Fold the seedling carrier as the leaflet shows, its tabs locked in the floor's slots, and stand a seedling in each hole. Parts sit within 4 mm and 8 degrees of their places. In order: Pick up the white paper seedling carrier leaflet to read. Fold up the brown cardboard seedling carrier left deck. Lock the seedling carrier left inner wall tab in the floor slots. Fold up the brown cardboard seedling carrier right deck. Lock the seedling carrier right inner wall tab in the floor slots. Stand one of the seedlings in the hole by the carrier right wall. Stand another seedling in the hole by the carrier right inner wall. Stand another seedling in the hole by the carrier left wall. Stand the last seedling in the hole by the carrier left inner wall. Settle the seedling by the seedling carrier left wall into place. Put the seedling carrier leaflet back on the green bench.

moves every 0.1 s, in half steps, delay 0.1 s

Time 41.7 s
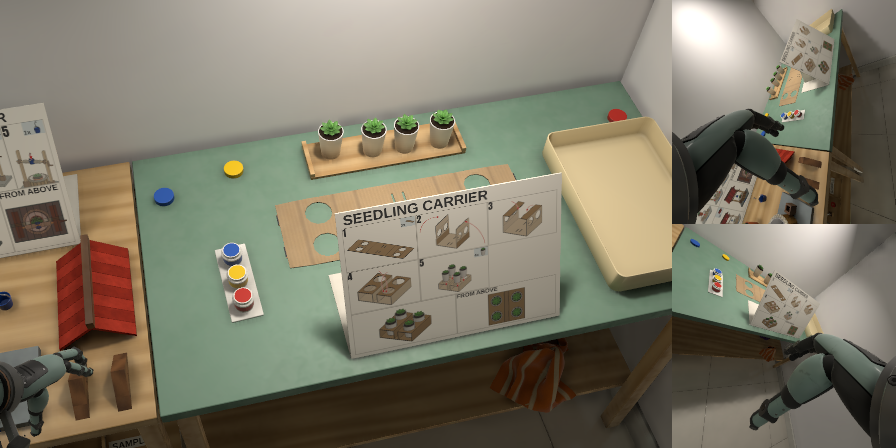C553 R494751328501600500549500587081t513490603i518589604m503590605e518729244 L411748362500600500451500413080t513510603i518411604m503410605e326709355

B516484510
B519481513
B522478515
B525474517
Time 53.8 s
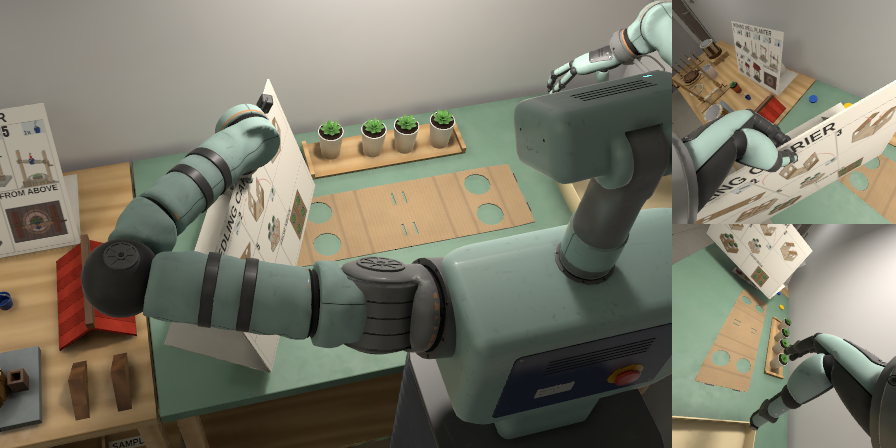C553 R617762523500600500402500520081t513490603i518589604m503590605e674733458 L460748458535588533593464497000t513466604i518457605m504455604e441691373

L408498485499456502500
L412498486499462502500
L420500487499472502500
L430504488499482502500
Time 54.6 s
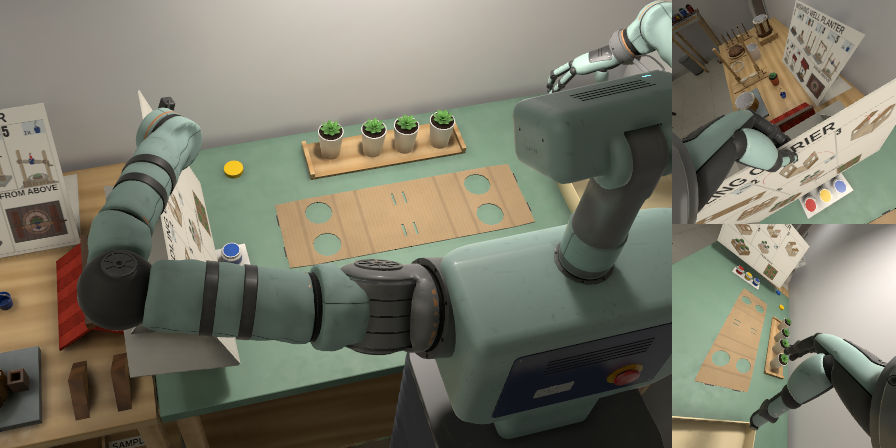C553 R617762523500600500402500520081t513490603i518589604m503590605e674733458 L430752455522588542589464528000t513466604i518457605m503455604e441690370

L490514497
L494506498
hold
hold
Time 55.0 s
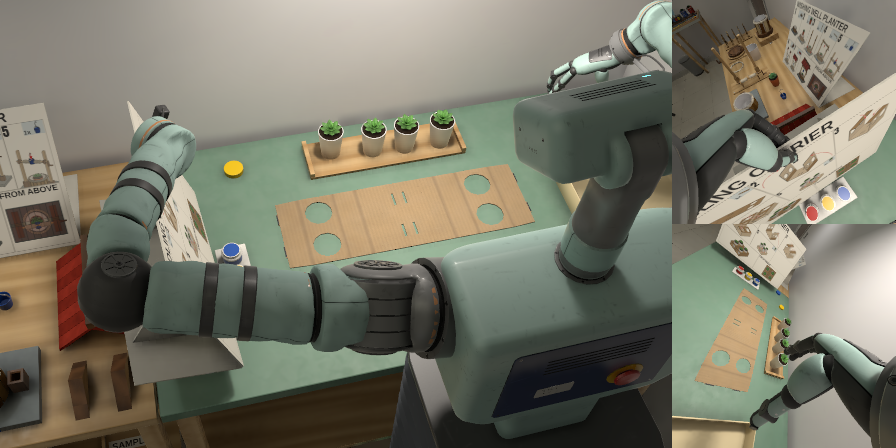C553 R617762523500600500402500520081t513490603i518589604m503590605e674733458 L427755455521588542589465528000t513466604i517457605m503455604e441691370

hold
hold
L503494497
L505494497
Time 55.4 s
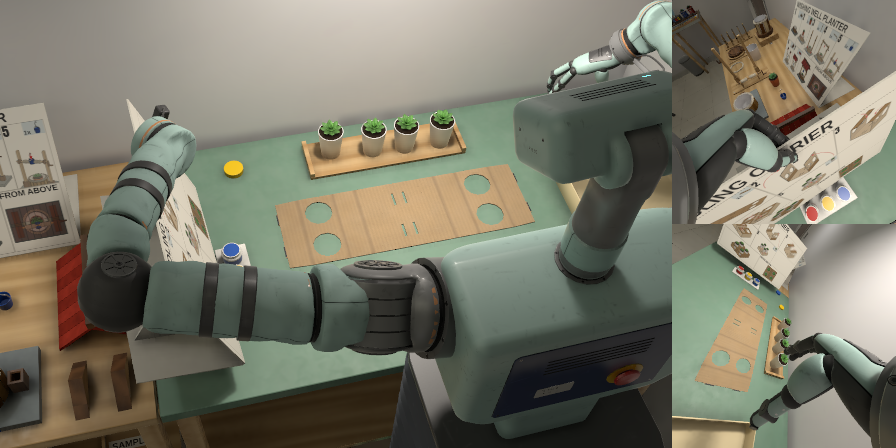C553 R617762523500600500402500520081t513490603i518589604m503590605e674733458 L428755455521588542589465528000t513466604i517456605m503455604e441691370

L507494498
hold
hold
L502500501501502498500
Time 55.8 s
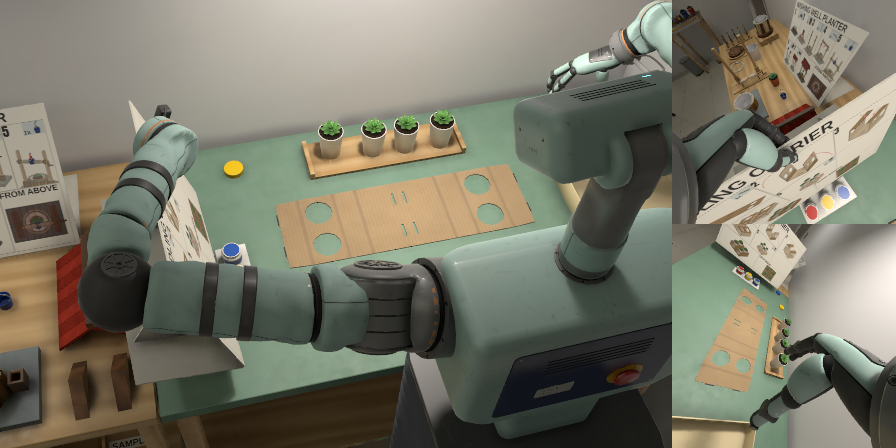C553 R617762523500600500402500520081t513490603i518589604m503590605e674733458 L428755455521588542589465528000t513466604i517456605m503455604e441691370

L503504503501506498500
L505504504500508500500
L505506504502506501500
L504510501502504501500
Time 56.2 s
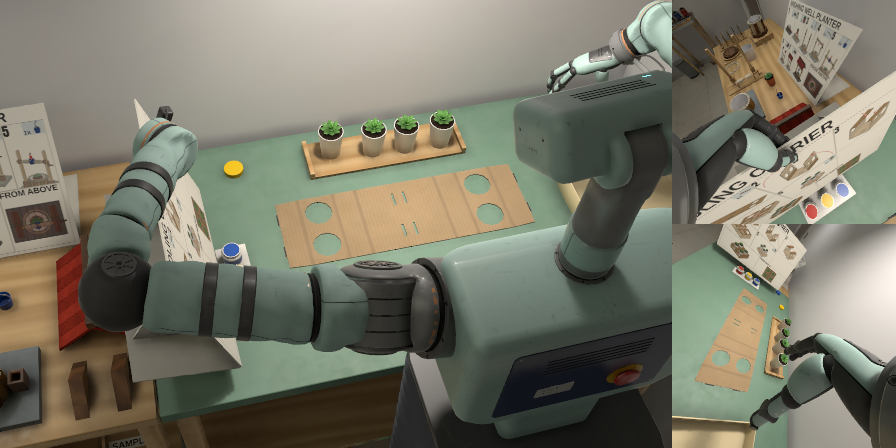C553 R617762523500600500402500520081t513490603i518589604m503590605e674733458 L429757456524588542590464524000t513466604i517457605m503455604e440693371

L504514499500504500500
L503520499
L503524499t504475487
L503526499
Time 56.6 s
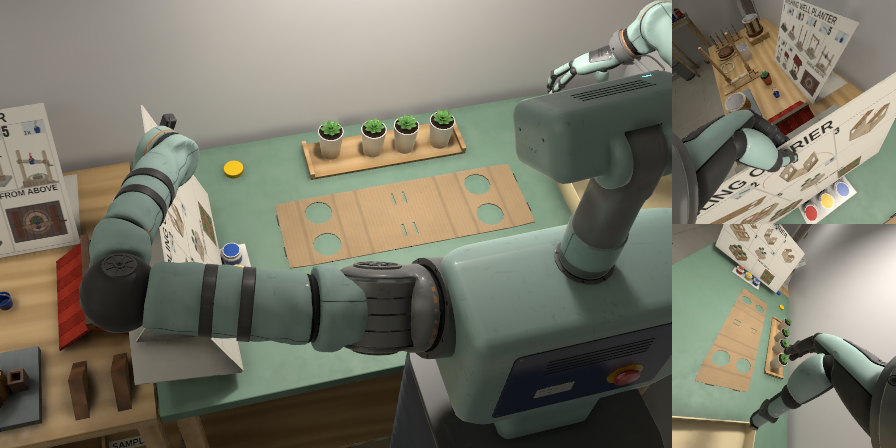C553 R617762523500600500402500520081t513490603i518589604m503590605e674733458 L429762457524588541591464522000t513466604i517457605m503455604e440695372

L501524498
L501520496
L501514496
L497508495
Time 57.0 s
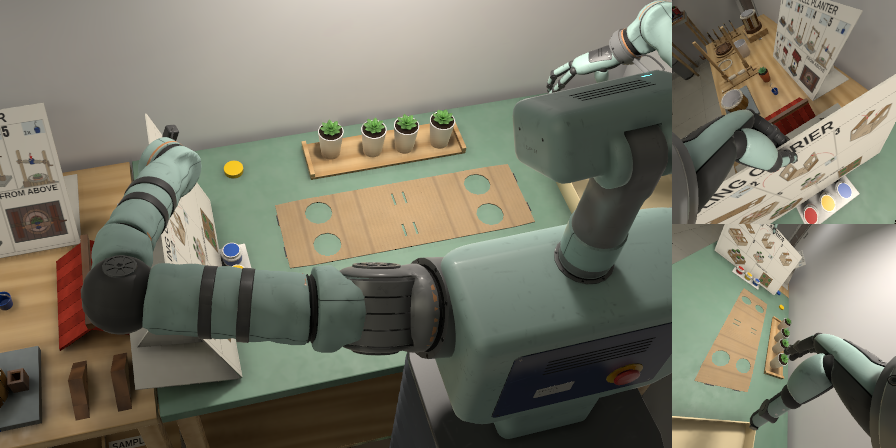C553 R617762523500600500402500520081t513490603i518589604m503590605e674733458 L429768457525588541591464522000t512466604i517457605m503455604e440697372

L494508494501500496500
L487508494502500492500
L482510492503500490500
L480512491501500490500
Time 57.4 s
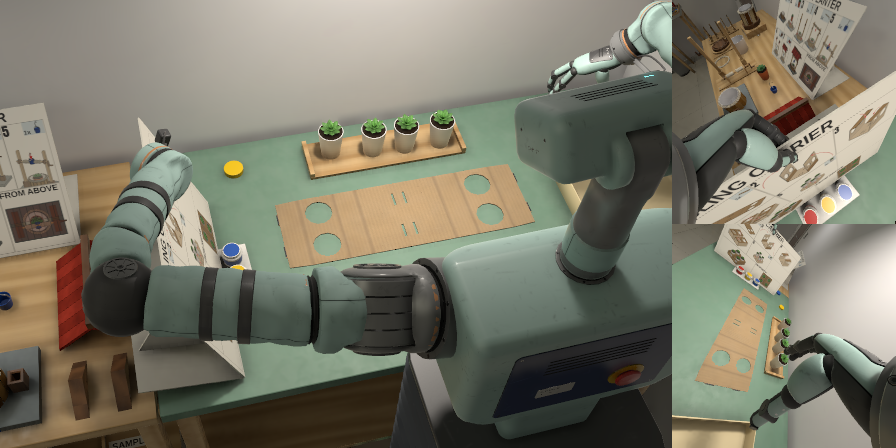C553 R617762523500600500402500520081t513490603i518589604m503590605e674733458 L426769456528586543589460522000t513466604i517457605m503456604e440698372

L478512491501500490500
L480510491503500490500
L484510491503500490500
L487508494502500492500
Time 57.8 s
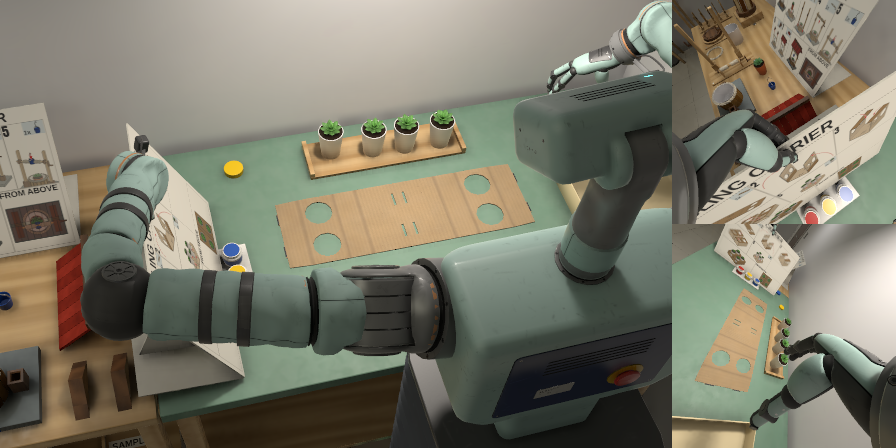C553 R617762523500600500402500520081t513490603i518589604m503590605e674733458 L421771454534583544586453521000t513466604i517457605m503456604e440698371

L491506495502500494500
hold
hold
hold
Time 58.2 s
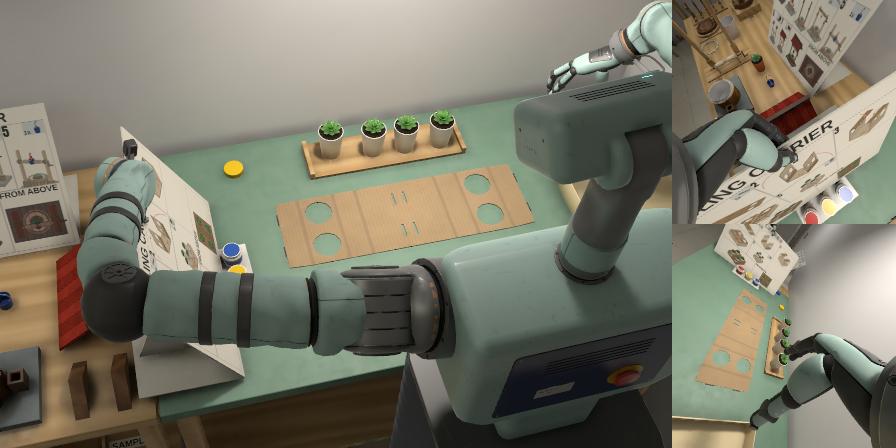C553 R617762523500600500402500520081t513490603i518589604m503590605e674733458 L419772454536582545585451520000t513466604i517456605m503456604e440699371

Lt502480490i499514493
Lt502489496i500499500m501509492
Lt500513503i499480504m502513478
Lt499534501i497465502m503510466
L503498499t499534500i496462498m503506467
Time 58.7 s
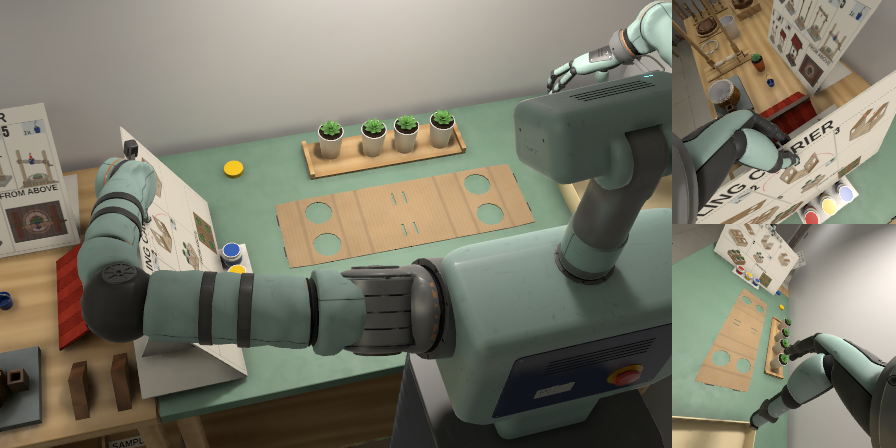C553 R617762523500600500402500520081t513490603i518589604m503590605e674733458 L419772454536582545585451520008t513474606i518445608m504462593e440699371

Lt500529497i496477497m500497479
Lt501517497i497484496m500497490
Lm500499495
Lt500504499m500500497
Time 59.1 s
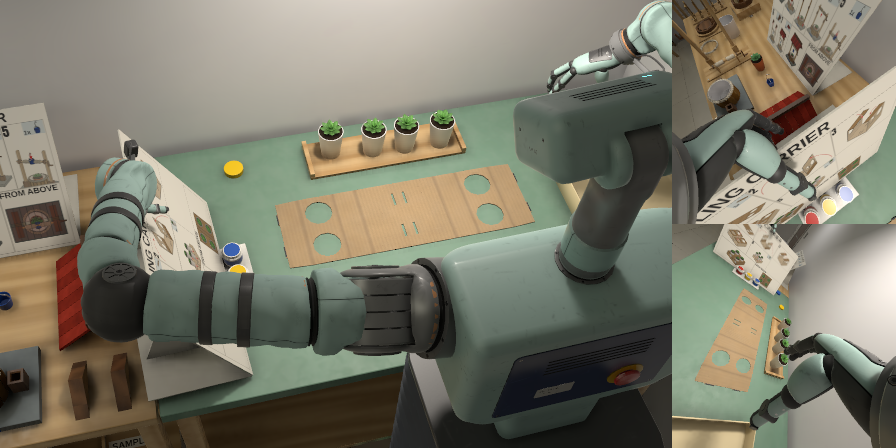C553 R617762523500600500402500520081t513490603i518589604m503590605e674733458 L419773454536582545585451520058t513509604i513412604m505463563e440699371

hold
Rm500499500
Ri498500500m500487500
Ri497500500m500460488
Ri496500500m501454471
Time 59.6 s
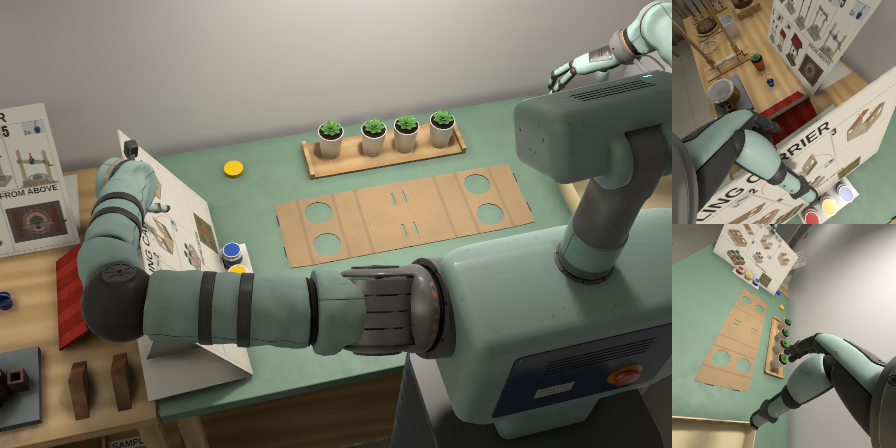C553 R617762523500600500402500520081t513490603i517589604m503581605e674733458 L419773454536582545585451520060t513510603i513411604m505463561e440699371

Ri497500500m502465461
Rm502485470 Lm500501500
Lm500501501
Rm500499494
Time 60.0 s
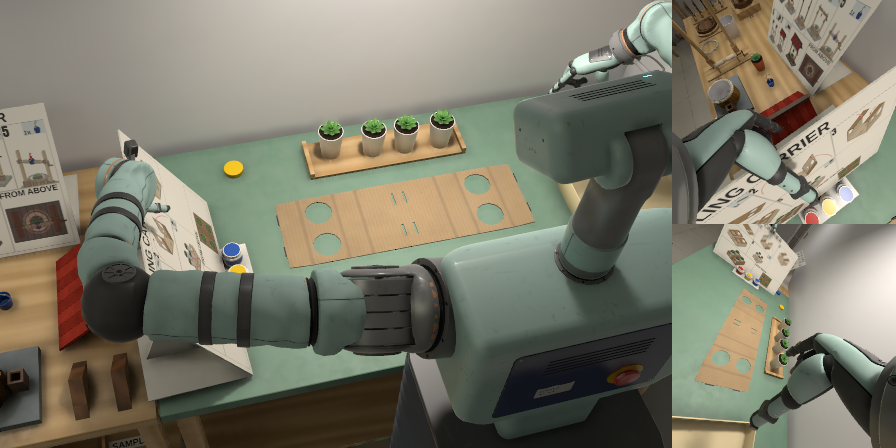C553 R617762523500600500402500520061t513490603i513589604m505537566e674733458 L419773454536582545585451520060t513510603i513411604m505463561e440699371

hold
Rt500505501i500495501 L499498497t500495501i500505501
Rt500509500i499490499 L495500496t500491500i499510499
Rt500511495i500488493 L492500493t500489495i500511495
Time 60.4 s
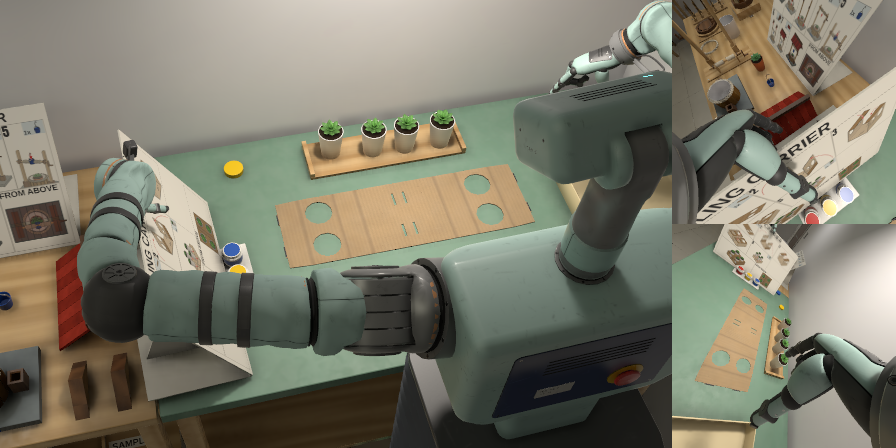C553 R617762523500600500402500520056t513492604i513585605m505537562e674733458 L419773454536582545585451521055t513507604i513415605m505464562e440699371

Rt500513489i500487487 L490500493t500487489i500512488
Rt500512488i500490489 L489500494t500489487i500511488
Rt500511491i500491494 L488498492t500489491i500510492
Rt500505499i500496499 L485484487499504502500t500497499i500501500
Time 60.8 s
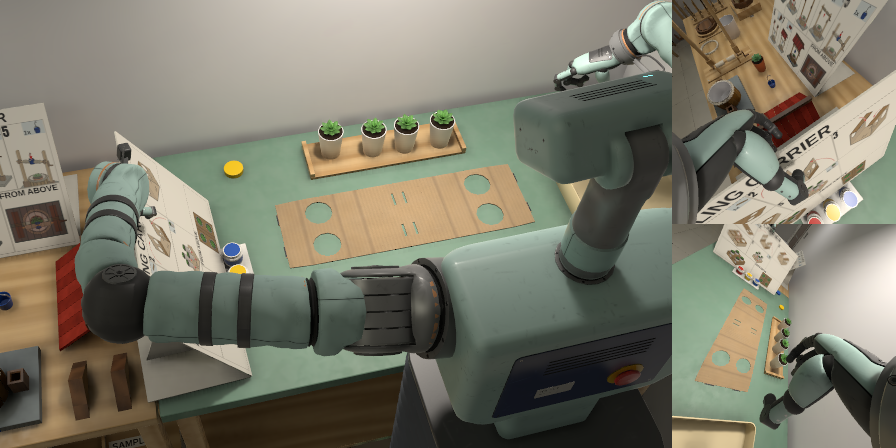C553 R617762523500600500402500520032t513509594i513569593m505537562e674733458 L416773453537581545585451520031t513492593i513432593m505464562e440699371

Rt500498499i500501499 L483464480499506502500t500490498i501509497m500500498
R490504497500496500500t500502498i500498499 L488450477499510504500t501481494i503517493m500500497
R471514493500492500500t500509496i501491497m500500499 L496440480500514506500t499503498i500501499m500499501
R457522490500488500500t499500499i500498500m500500501 L518436491501524511500t500505500i499495502
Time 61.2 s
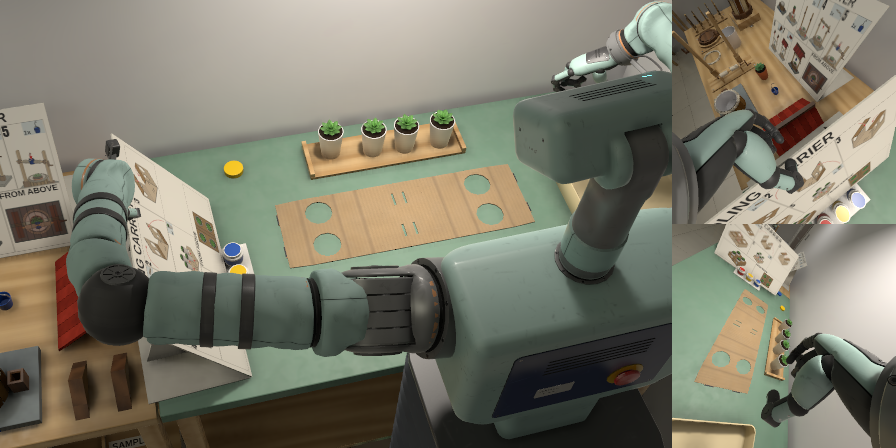C553 R615763523500600500402500518026t513512591i513565591m505537562e673733459 L413766449537583542587453515010t514477589i515445588m505464560e440695368

R453524489500486500500t500501500i500500501m500500501 L549436505499536516500i499491503
R453524489500486500500i499503501 L572446523499548523500
R453524489499486502500 L586464538498556525500
R453526489501486503500i500501500 L592482548500560527500
